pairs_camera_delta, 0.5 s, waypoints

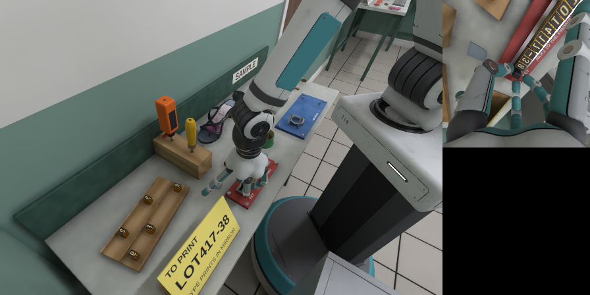R 66 103 644, 2 65 76, 58 61 -54, 25, tips 0 -20 147, 110 -36 132, 12 16 146, -12 16 147, -110 -36 131. Base. Camera 1379, 4 -71 -71

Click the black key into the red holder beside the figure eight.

position x=+2 y=-11 z=-10 grip=+27 thumb thumb_x=+0 thumb_y=-15 thumb_z=+0 index index_x=+4 index_y=-1 index_z=-3 middle middle_x=+9 middle_y=+12 middle_z=+0 ring ring_x=-9 ring_y=+12 ring_z=-1 little little_x=-3 little_y=-1 little_z=-3 | base forward=+0 left=+0 turn_left=+0.0
